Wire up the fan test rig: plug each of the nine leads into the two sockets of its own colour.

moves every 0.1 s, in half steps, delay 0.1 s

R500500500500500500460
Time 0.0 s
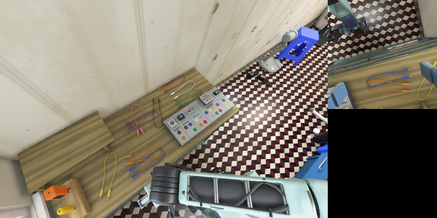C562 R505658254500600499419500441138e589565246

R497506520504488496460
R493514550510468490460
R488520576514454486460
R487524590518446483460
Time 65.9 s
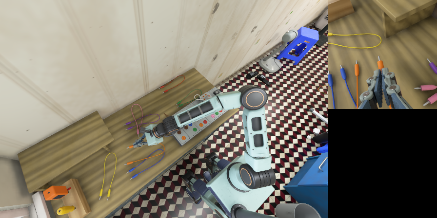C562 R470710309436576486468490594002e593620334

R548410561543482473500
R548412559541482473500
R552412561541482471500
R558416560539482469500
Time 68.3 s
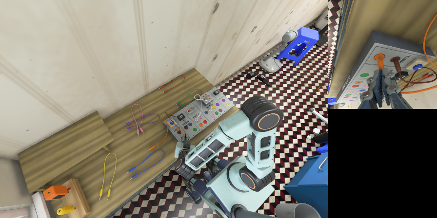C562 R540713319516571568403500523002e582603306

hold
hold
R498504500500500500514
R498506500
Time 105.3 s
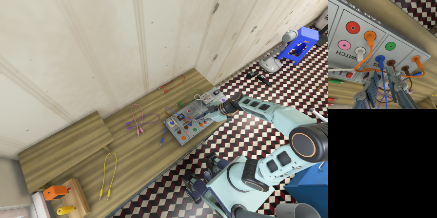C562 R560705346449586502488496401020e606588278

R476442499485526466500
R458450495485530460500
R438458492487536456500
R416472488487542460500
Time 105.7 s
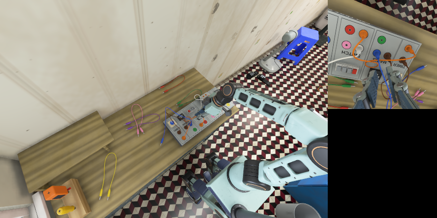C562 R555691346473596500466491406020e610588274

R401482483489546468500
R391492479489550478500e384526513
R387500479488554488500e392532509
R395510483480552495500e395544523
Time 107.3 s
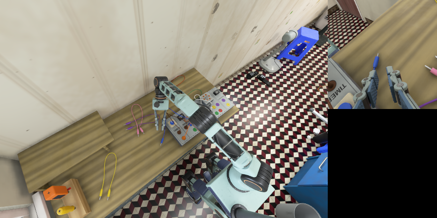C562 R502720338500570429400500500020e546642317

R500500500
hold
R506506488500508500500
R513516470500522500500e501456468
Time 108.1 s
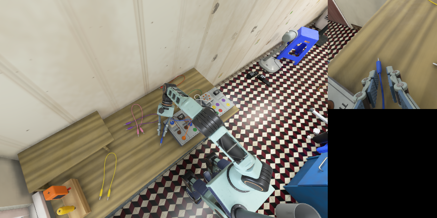C562 R506726330484570430403500522020e548631310

R505526476500512498500
R502522484
R500514492500500500500
hold
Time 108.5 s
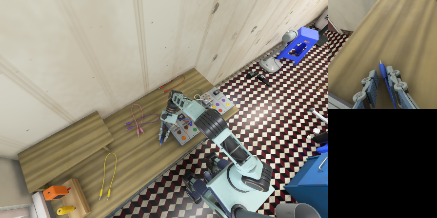C562 R507731324477570432406501533020e548627307

hold
R500508498500500500490
R500506498500500500490
R498506500500500498491
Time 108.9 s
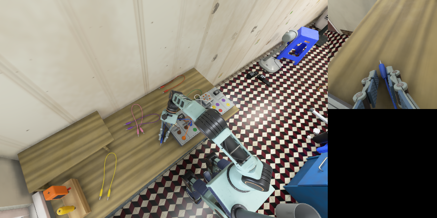C562 R507731324476570432406500533019e549627307

R496504500502500500488
hold
R498504500500500500500
R500498502
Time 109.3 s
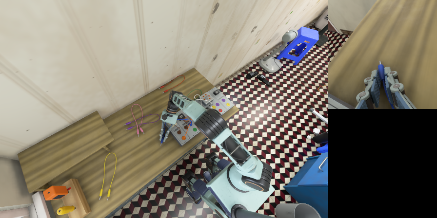C562 R508731324477570433406500533011e549627306

R508468506504500498500
R520434511512500496500
R539412521524500491500e536428445
R553406529532500487500e546420429
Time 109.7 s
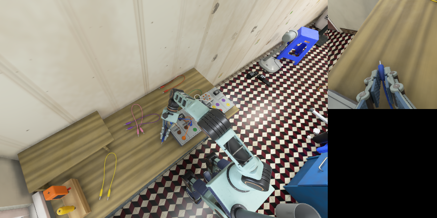C562 R509724325478573436406500533011e552621303

R561402530536500485500
R563404532538502483500
R567408536540502483500
R573416538540500483500
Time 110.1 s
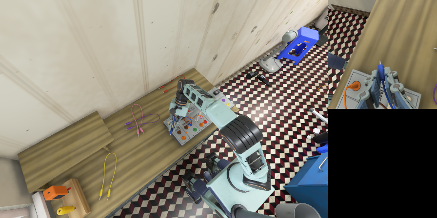C562 R520706331484588455406500534011e565604288

R579428544539502481500
R587438550541502481500
R589458550540502483500e579470464
R594474553538502483500
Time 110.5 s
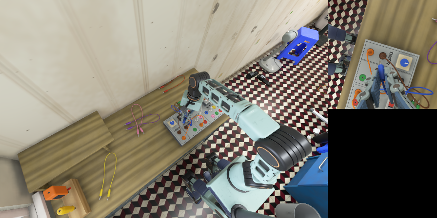C562 R539687341496599488407501536011e583593276

R600490557539502481500
R606502559543502481500
R604514559543502481500
R594528555542502483500
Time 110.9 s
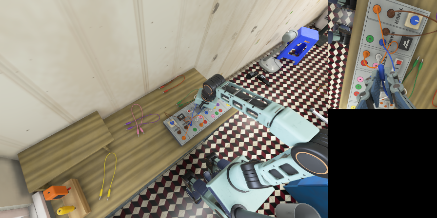C562 R561684353508598517408501538011e605588274

R573548544538502485500
R555566532536500485500
R533586521532500487500
R516594512526500489500
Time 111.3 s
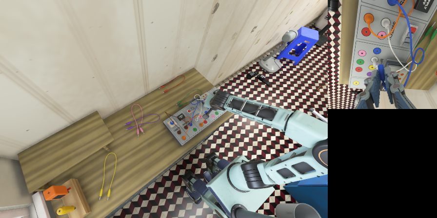C562 R578694363519588544408500539011e614588275

R510578512514500494500
R508556514e400518497
R506528510e448512499
hold
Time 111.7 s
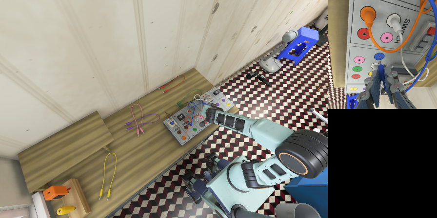C562 R580710366524581554408500540011e589591273

hold
hold
hold
R500504502
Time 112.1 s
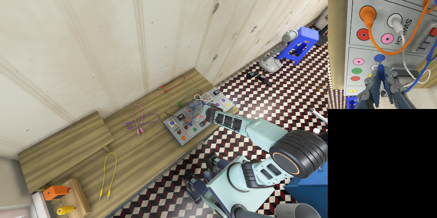C562 R581712366523581553408500539011e588591273

R500510502
R500512500
R500510500
R500506500
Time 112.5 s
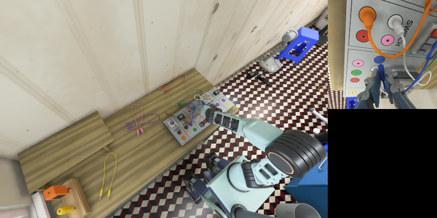C562 R581714367523581553408500540011e585592273

R500506500
R500506500
R500504500
hold
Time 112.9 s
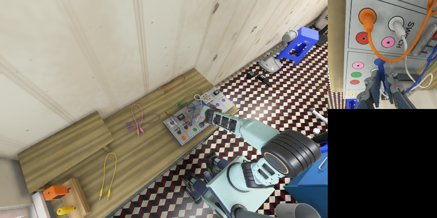C562 R581715367523581553408500540011e583592273

hold
R500502500
R500506500
R500508500
R500510500
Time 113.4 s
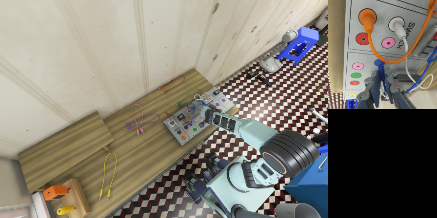C562 R581715367523581553408500540011e582593274

R500514500
R500516498500500500500
R498516496
R500500500500500500500
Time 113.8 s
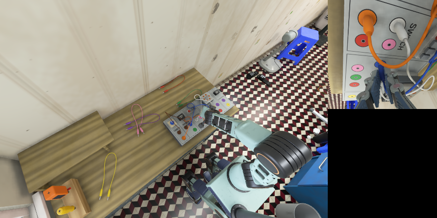C562 R581717367524580555408500540011e579594273

R500500500498500500500
hold
hold
hold
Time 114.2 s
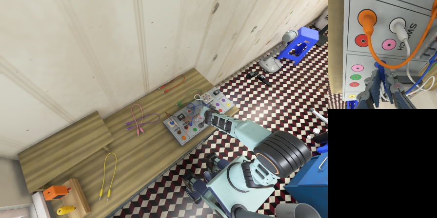C562 R581717367524581554408500540011e579594273

hold
R498500498
R498502496498500502500
R498506494
R496512492
R496516492
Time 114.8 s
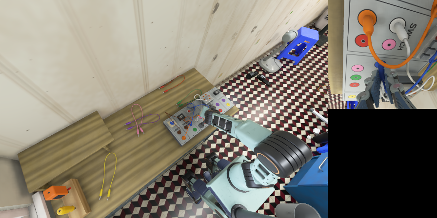C562 R581717367523581554408500540011e579594273

R496522492
R498500500498500500500
hold
hold
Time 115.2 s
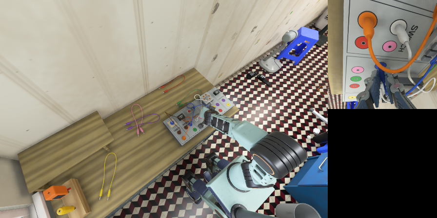C562 R581718367524581554408501540011e577595273

hold
R498498500
hold
R498500500
R498504498
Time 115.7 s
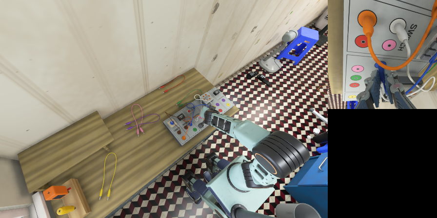C562 R581718367524581554408500540011e578594273

R498508496
R498512496
R498514496
R498516496
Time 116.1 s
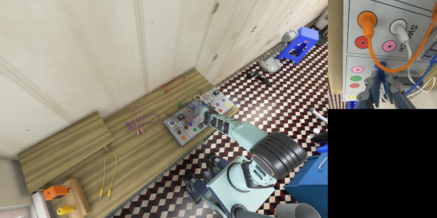C562 R581718367524580555408500540011e576595273

R496516496
R496518496
R496522496
R496526496
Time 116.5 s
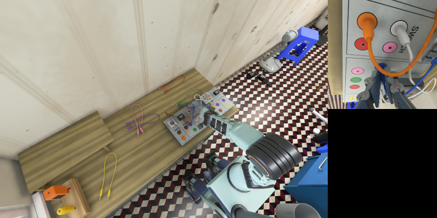C562 R581719367525580555409500540011e574596272

R496528496
R496530496
R496532496
R496532496
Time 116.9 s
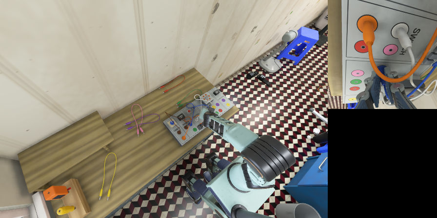C562 R581721367525579556409500541012e571598272

R496532498
R498502502500500500500
R498502500496500502500
hold
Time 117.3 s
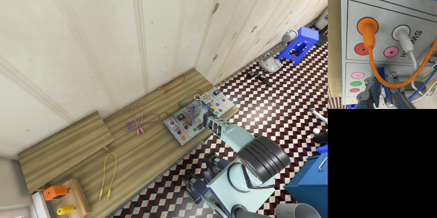C562 R581722366525579556409500541011e569599271

hold
R498502500496500502500
hold
hold
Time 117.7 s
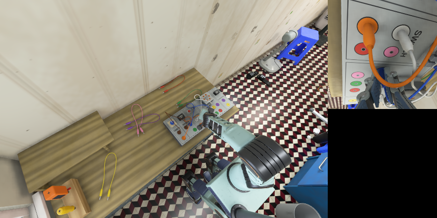C562 R581721367525579555409501541011e570598272

R498504498500498502500
R498504496498498502500e514492508
Re529486519
Re537486525
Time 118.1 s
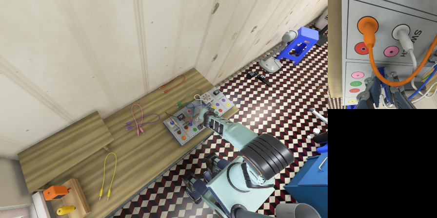C562 R581721367524580555408500540011e572597273

Re539486527
Re539486527
Re537488525
R498502498e535492523
